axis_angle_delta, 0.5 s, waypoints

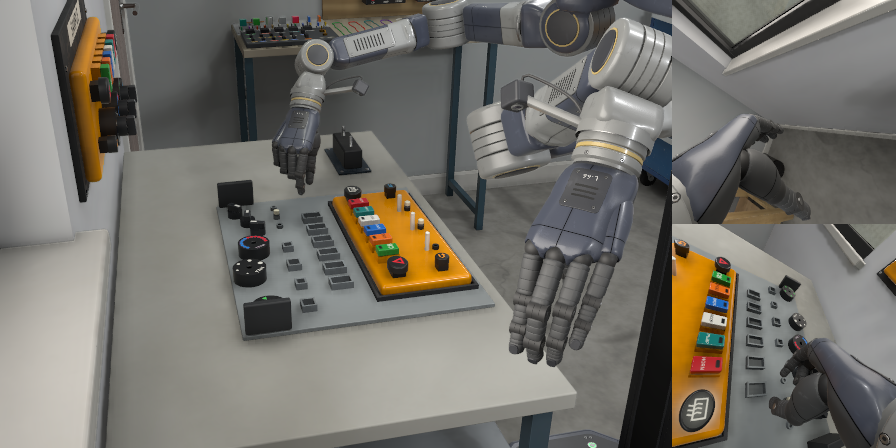R 564 -291 85, -1 1 -100, 50 87 0, 19, tips 15 23 124, 15 70 125, 6 44 74, -10 40 66, -21 39 60. L 473 505 282, 0 0 -100, -73 -68 0, 96, tips 15 12 123, 21 -106 124, 4 -106 125, -13 -107 122, -28 -104 102. Base. Camera 785 1051 673, -18 -88 -45, -98 21 -1

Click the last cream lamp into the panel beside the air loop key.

right position: 5.6 -1.6 -3.5; rotation: -0.65 -0.76 -0.05 0.8; thumb: 0.0 0.0 0.0; index: 0.0 0.0 0.0; middle: 0.0 0.0 0.0; ring: 0.0 0.0 0.0; little: 0.0 0.0 0.0
left position: 0.0 0.0 0.0
base: 0.0 0.0 0.0
